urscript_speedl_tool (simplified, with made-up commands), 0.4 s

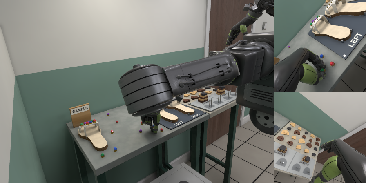R 569 74 1016, 0 100 0, -44 0 90, 96, tips 15 -12 123, 21 106 124, 4 106 125, -13 107 122, -28 104 102. L 51 411 697, 4 100 0, 25 -1 -97, 6, tips 14 -36 124, 24 -56 126, 7 -57 126, -10 -40 62, -21 -39 56. Camera 424, -2 30 95, 100 7 0

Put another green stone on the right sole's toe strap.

right: speedl(in_tool([0.000, -0.002, -0.001, 0.00, 0.00, 0.00]), a=5)
right: rq_move(0)
right: set_thumb([0.000, 0.000, 0.000])
right: set_index([0.000, 0.000, 0.000])
right: set_middle([0.000, 0.000, 0.000])
right: set_ring([0.000, 0.000, 0.000])
right: set_little([0.000, 0.000, 0.000])
left: speedl(in_tool([0.048, -0.065, -0.141, 0.00, 0.00, -0.10]), a=5)
left: rq_move(255)
left: set_thumb([0.000, 0.002, 0.002])
left: set_index([0.000, 0.000, 0.000])
left: set_middle([-0.002, 0.003, -0.001])
left: set_ring([0.000, -0.001, -0.002])
left: set_little([-0.001, -0.003, -0.005])
